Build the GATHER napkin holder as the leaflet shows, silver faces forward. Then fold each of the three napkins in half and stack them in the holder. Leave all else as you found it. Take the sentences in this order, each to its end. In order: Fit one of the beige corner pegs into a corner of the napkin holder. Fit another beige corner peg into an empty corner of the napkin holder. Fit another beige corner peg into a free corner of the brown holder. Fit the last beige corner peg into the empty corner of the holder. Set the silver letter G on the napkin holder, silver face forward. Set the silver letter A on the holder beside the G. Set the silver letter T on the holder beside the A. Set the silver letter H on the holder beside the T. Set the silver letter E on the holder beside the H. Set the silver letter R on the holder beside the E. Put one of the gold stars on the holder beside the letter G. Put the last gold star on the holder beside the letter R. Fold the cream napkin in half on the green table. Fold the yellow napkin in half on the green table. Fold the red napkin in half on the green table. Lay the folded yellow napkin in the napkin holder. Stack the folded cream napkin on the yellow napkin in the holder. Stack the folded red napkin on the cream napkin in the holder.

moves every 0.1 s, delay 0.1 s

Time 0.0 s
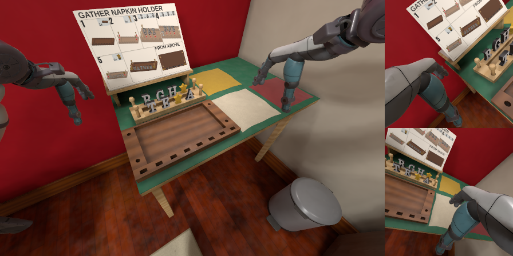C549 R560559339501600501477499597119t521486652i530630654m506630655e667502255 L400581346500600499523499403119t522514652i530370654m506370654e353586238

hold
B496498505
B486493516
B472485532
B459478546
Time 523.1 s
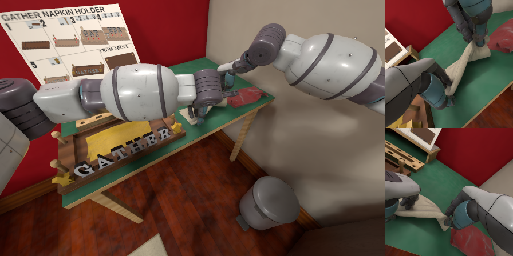C549 R536589383500600500453500588000t521549654i530567655m506563654e644554300 L505609361500600500535499406029t522467653i530418655m506417654e402549304

L499501502t500496500i500506500m500505500
L499501503500499500500t499496500i500506500m500505500
Lt499496500i500507499m500505500
L500501502500500500500t500496500i500507499m500505500
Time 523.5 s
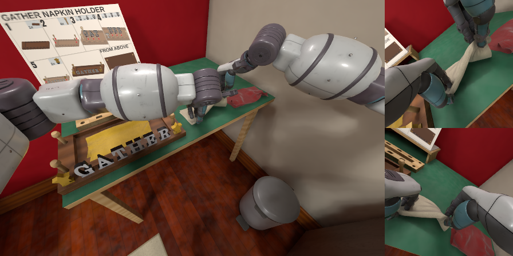C548 R536589383500600500453500588000t521549654i530567655m506563654e644554300 L505609361500600500535500406019t522463653i530424655m506423654e402549304

L499501502t500495500i500507500m500505500
L499500503t500495500i500505500m500505500
L499501503t500494500i500506500m500505500
L499501502t500494499i500507499m500505500
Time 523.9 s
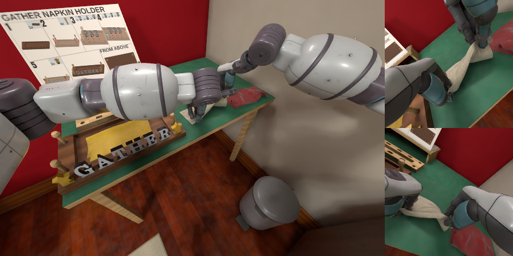C548 R536589383500600500453500588000t521549654i530567655m506563654e644554300 L504609363500600500535500406006t521458654i530432655m506430655e402549304

Lt500495499m500505500
L499501501t500497499m500506500
Lt500494499m500501500
Lt501488497i500507498m500501498
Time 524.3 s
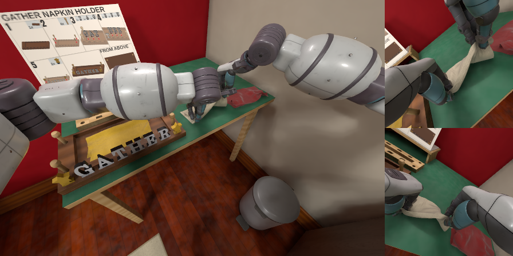C548 R536589383500600500453500588000t521549654i530567655m506563654e644554300 L504609363500600500535500406002t521458654i530436655m506436655e402549304

Lt502483496i499510497m500502498
Lt502483495i499510496m500503498
Li499510496
Lm501504499
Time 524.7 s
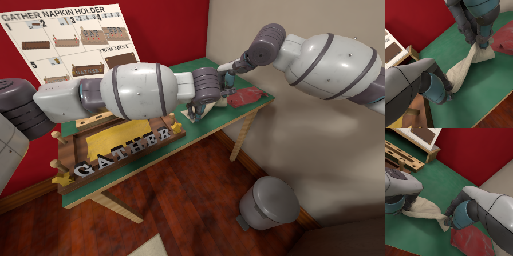C548 R536589383500600500453500588000t521549654i530567655m506563654e644554300 L504609363500600500535500406000t520456654i530438654m505437654e402549304

hold
hold
hold
R500498501 L500497500
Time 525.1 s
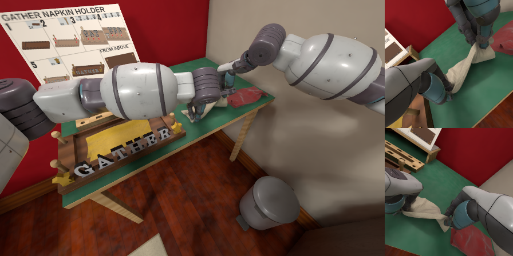C548 R536589383500600500453500588000t521549654i530567655m506563654e644554300 L504609363500600500535500406000t520457654i530440654m506437654e402549304

R500496502 L500493500
R501494503 L500489501
R501493504500499500500 L499486501e499490501
R500491504 L498482501e497488500
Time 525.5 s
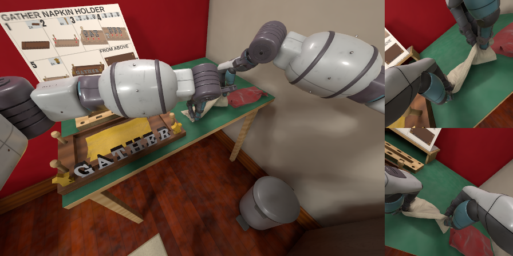C549 R536587384500600500453500588000t521549654i530567655m506563654e644554300 L504606363500600500535500406000t520457654i530440654m506438654e402548304

R499490504500499500500 L497480500e498488500
R499488504500498500500 L497479501500499500500e498488500
R499488505 L496478501
R500487505500499500500 L496476502
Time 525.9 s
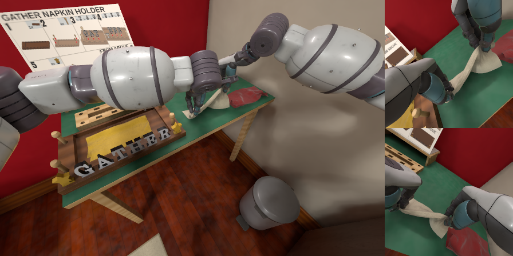C549 R536583385500600500451500587000t521549654i530567655m506563654e643553301 L503598364500600500536500407000t520457654i530440654m506439654e401543304

R499488504499498500500 L495475502
R499487504 L495475502
R499486504500498500500 L496475502e499484500
R499486503 L497476502e499484500
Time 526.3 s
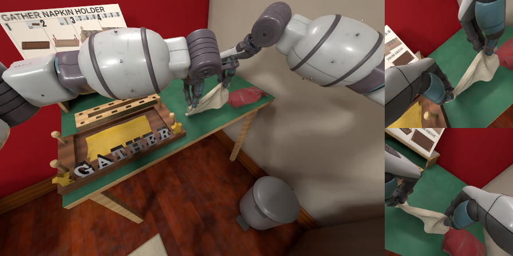C549 R536577387500600500449500586000t521549654i530567655m506563654e642552303 L501587364501600500536500407000t520457654i530440654m506439654e400538304

R499487503500499500500 L497477502500499500500e500486500
R499488503500499500500 L497478503e501488500
R498489503 L498480503e501489500
R498491502500499500500 L499482502e501490500
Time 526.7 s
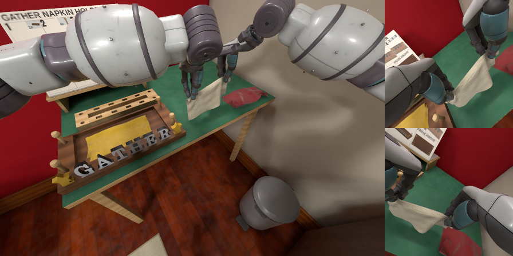C549 R535573388500600500448500585000t521549654i530567655m506563654e640550305 L500579365500600500537500407000t520457654i530440654m506439654e399532304

R499492502500499500500 L499484502
R500493502500499500500 L499487501
R499495502500499500500 L499490501
R499497501 L499495501
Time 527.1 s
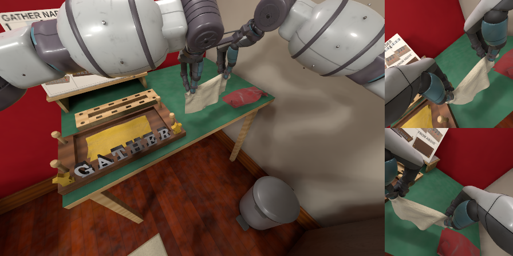C549 R535569389500600500446500584000t521549654i530567655m506563654e639549306 L499572366501600500537500407000t520457654i530440654m506439654e399529304

R500499500 L499498501
hold
hold
hold
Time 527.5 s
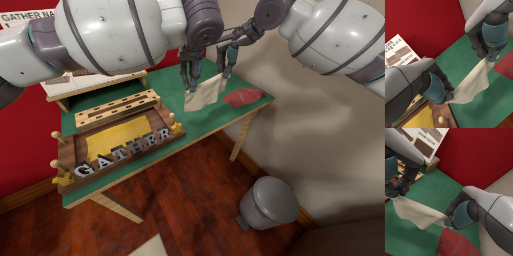C549 R535569389500600500446500584000t521549654i530567655m506563654e639549306 L499571366501600500537500407000t520457654i530440654m506439654e399528304

hold
hold
R499495500 L499496500
R499490500 L499490500
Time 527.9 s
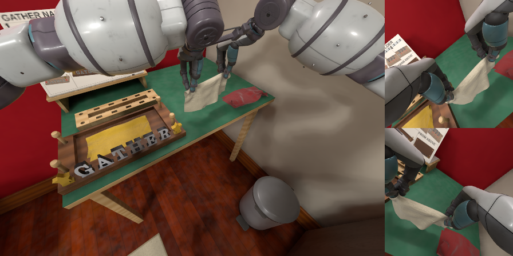C549 R535569389500600500446500584000t521549654i530567655m506563654e639549306 L499571366500600500537500407000t520457654i530440654m506439654e399528304

R498485500 L498486500
R498484500 L498484499
R497483500 L497482499e498487498
R496481499 L496480499
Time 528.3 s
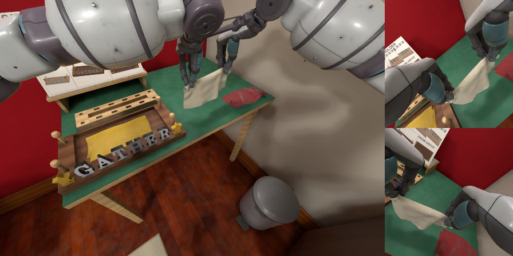C549 R534563389500600500446500584000t521549654i530567655m506563654e638548308 L498565366501600500537500407000t520457654i530440654m506439654e399526303

R492480497 L493480497
R489481495 L490480494
R484484492e491492509 L485484491e486482490
R480488488e491493509 L480488489e481475485
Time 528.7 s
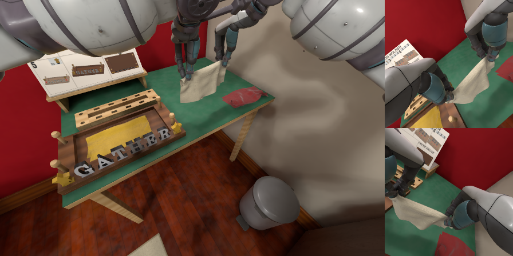C549 R531556388500600500446500584000t521549654i530567655m506563654e635545311 L495558365500600500537500407000t520457654i530440654m506439654e397521302

R476493485e489496510 L476492486e477482483
R474496483e488499510 L474496483e475494483
R473499483e487499510 L473499483e474500483
R472500482 L472500482
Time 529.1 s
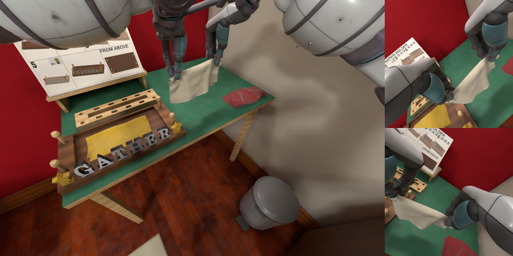C548 R521552382500600500446500584000t521549654i530567655m506563654e631543315 L485554358500600500537500407000t520457654i530440654m506439654e388514295

R471500482500499499500 L471500481499501501500
R470499480500498499500 L470500481499502501500
R469499480500497498500 L469499481499503501500e473500476
R469499479501496498500 L468499480499503501500
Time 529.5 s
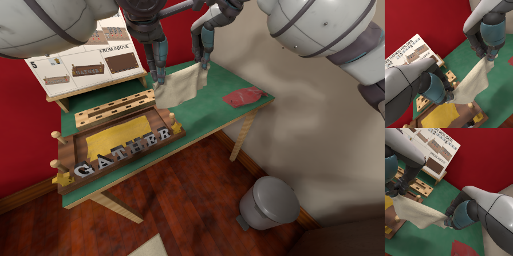C549 R510552375500600500445500584000t521549654i530567655m506563654e624543319 L474554352500600500536500407000t520457654i530440654m506439654e376516287

R468499479501496498500 L468499479498504502500
R468499479501496498500e477495514 L468500479498504502500
R467500480501496498500e476494514 L468499480498504501500
R467499479501496498500 L468499480498504501500
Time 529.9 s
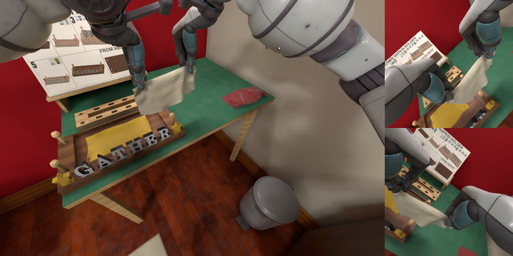C549 R495551365504600502440501580000t521549654i530567655m506563654e614542325 L459553342497600499530499405000t520457654i530440654m506439654e364517275

R467500478500496498500 L468500479498504502500e473502466
R467500479500496498500 L468500479499504502500e475503465
R468500479501496498500 L468499480499504501500t503483495e476504463
R469498479501496497500 L469499480499504501500e478504463
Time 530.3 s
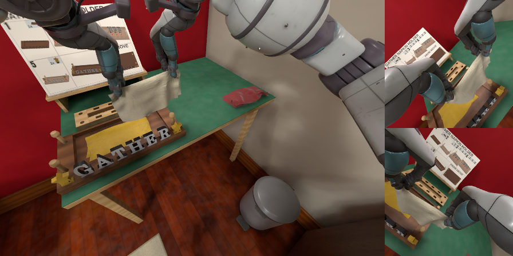C549 R482551357507600503436502577000t521549654i530567655m506563654e603540331 L446553333495600497524499403000t520457654i530440654m506439654e353518261

R469499479501496498500 L469500480498504501500e480504463
R470502480501496498500 L470502480498504501500e482505463
R471503481501496498500 L471502481499503501500
R472503480501497498500 L472504481499503501500
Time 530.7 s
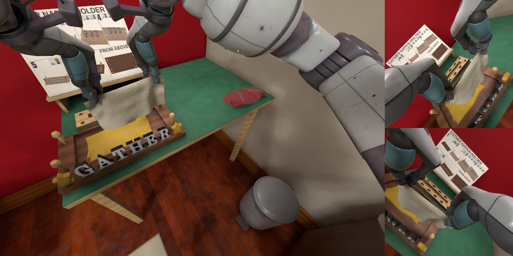C548 R471551349509599505432503573000t521549654i530567655m506563654e590538336 L435553326494600496519497402000t520457654i530440654m506439654e344520245

R474505480501497498500 L474505481499503501500
R475506482501497498500 L475506482499504501500
R478510484501497499500 L478509484499503501500
R481513485500497499500 L481513485498503501500
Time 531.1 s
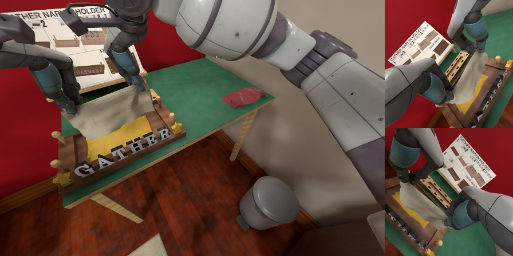C548 R460554342512599507429504570000t521549654i530567655m506563654e578538339 L424555318492600495515497401000t520457654i530440654m506439654e338524230

R486517488500497499500e487504502 L486517488499503501500
R491520491501497499500 L491519492499503501500
R496520495501497499500 L496521495499502501500
R499521497500498499500 L499521497499502501500
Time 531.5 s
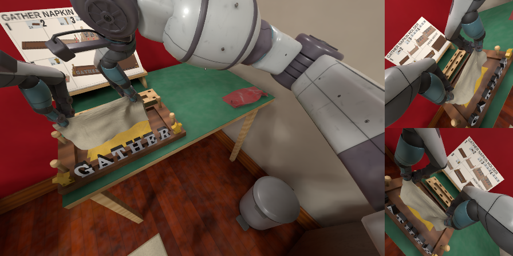C548 R453561336514599509426504567000t521549654i530567655m506563654e572539340 L417563313490599494510495401000t520456654i530440654m506439654e336528220

R501518499 L500519499
R501517499 L500517499
R501515499 L501514499
R501512499 L501512499
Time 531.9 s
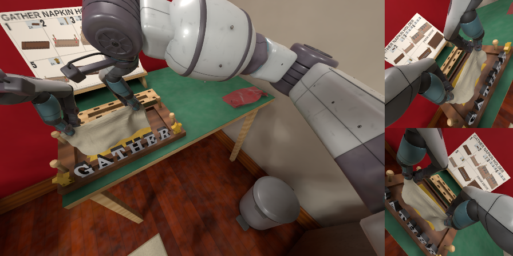C549 R453568335514599509425505566000t521549654i530567655m506563654e573544339 L417570312489599494509495401000t520456654i530440654m506439654e335531218

R500507499 L500507499
hold
R500500500
L500500500
hold
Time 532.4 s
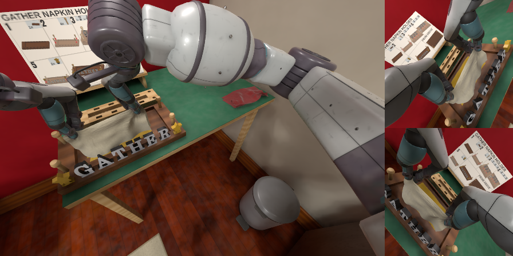C549 R453571335514599509425505566000t521549654i530567655m506563654e573546339 L417573312489599494509495401000t520456654i530440654m506439654e335532217

hold
R501502500 L500502499
R501504500 L500505499
R501506499 L501507499
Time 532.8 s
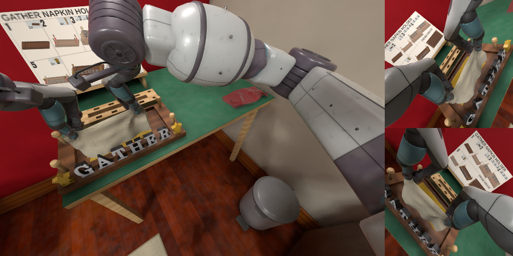C549 R453571335514599509425505566000t521549654i530567655m506563654e573546339 L417573312489599494509495401000t520456654i530440654m506439654e335532217

R501507499 L501507499
R501509500 L500508499
R501509500 L500509499
R501510500e503502499 L500510500
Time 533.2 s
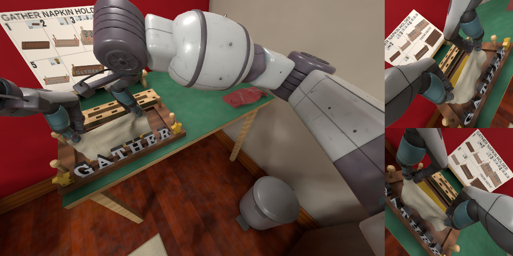C549 R454575335514599509425505566000t521549654i530567655m506563654e574548339 L418577311489599494509494401000t520456654i530440654m506439654e335533217

R500511502 L499510501
R498511505 L497510504
R496510507 L495510506
R495509509 L494510508
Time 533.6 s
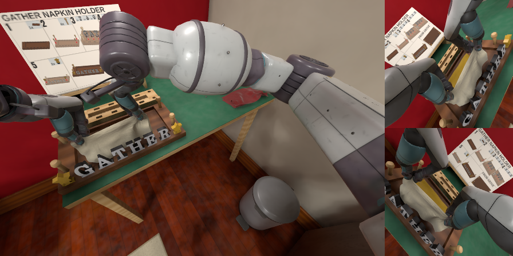C548 R453579336514599509425505566000t521549654i530567655m506563654e575550338 L417581312489599494509495401000t520456654i530440654m506439654e335535217

R494509509 L493509509
R494508510 L493509510
R493508511 L493509510
R493509511 L493509511
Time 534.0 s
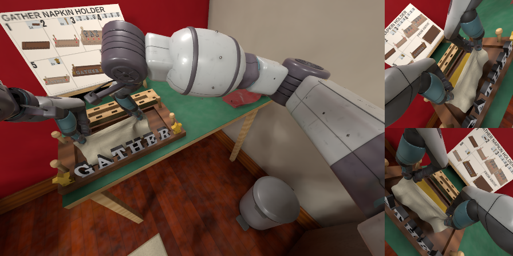C549 R451582340515599509425505566000t521549654i530567655m506563654e573552338 L414585316489599493509494401000t520456654i530440654m506439654e335536217

R493510511500500501500 L493509511501499499500
R494510511499500502500 L492509511
R494510511 L492510510501499499500
R494510511500500502500 L493510510501499499500e499500498
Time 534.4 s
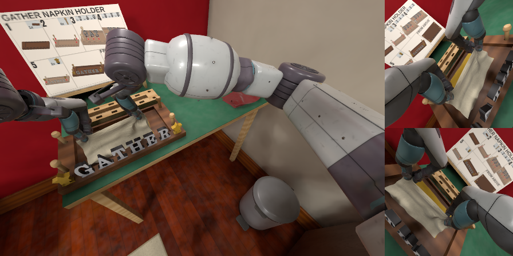C549 R448586344514599508425505566000t521549654i530567655m506563654e572555338 L412588320490599494510495401000t520456654i530440654m506439654e335538217

R493510510500500502500 L493510510501499499500
R494510510499500502500 L493510510501499499500
R494510510499500502500e500504500 L493511510501499499500
R494510510499500502500 L494511509501499499500
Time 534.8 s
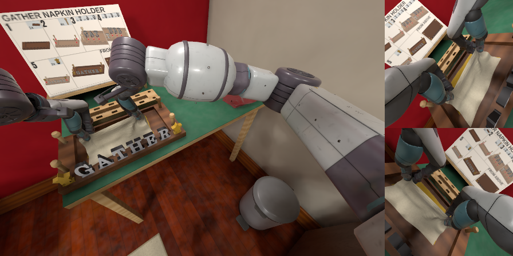C548 R445591349511599507425504566000t521549654i530567655m506563654e571558338 L409593325492600494512495401000t520456654i530440654m506439654e335539218

R495510509 L495510508501499499500
R495510508499499502500 L494509508501499499500
R496510508 L494510508501499499500
R496510507500500502500 L496510507501499499500
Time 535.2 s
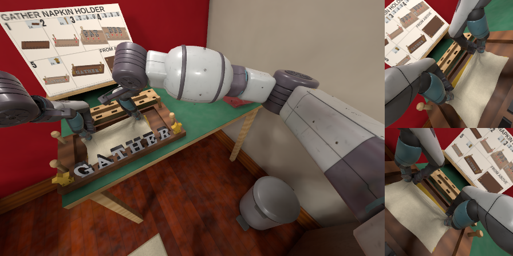C549 R443595352509599505425503566000t521549654i530567655m506563654e571559337 L406597328494600495513496401000t520456654i530440654m506439654e335540218

R496509506 L496510506
R497509506499500501500 L496508505501499500500
R497507505499500501500 L496507505501499499500
R498507504 L497507504
